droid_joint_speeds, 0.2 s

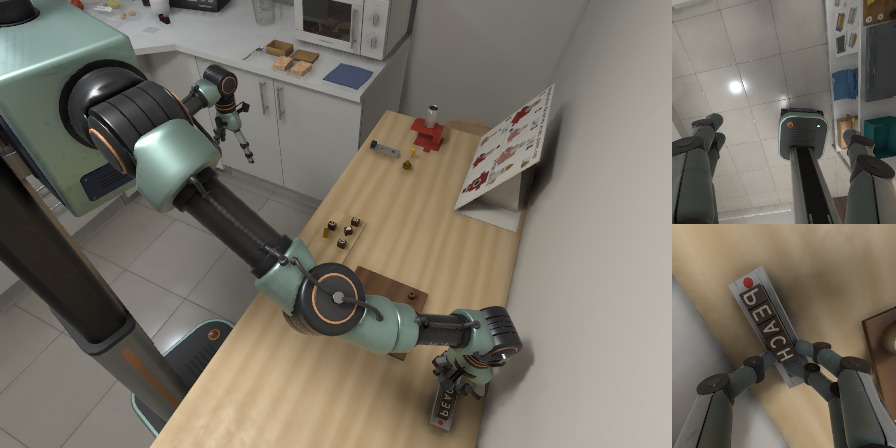R joints 3 57 42 64 -71 -125, 305 -713 944, -3 3 -100, 12 99 3, 16, tips 0 -18 145, 12 20 147, -12 9 144. L joints 11 -9 93 -9 -104 89, 474 185 989, 0 0 -100, 0 -100 0, 126, tips 0 75 145, 12 -74 147, -12 -74 147. Torso joints 932. Base. Camera -91 -688 1789, 51 40 -76, 65 -76 3

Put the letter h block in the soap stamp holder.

[-0.16, 0.11, 0.21, 0.13, -0.04, 0.14, 0.84, 0.000, 0.000, 0.000, 0.000, -0.005, 0.000, 0.000, 0.012, 0.002, 0.00, 0.00, 0.00, 0.00, 0.00, 0.00, 0.00, 0.000, 0.000, 0.000, 0.000, 0.000, 0.000, 0.000, 0.000, 0.000, 0.000, 0.000, 0.000, 0.00]
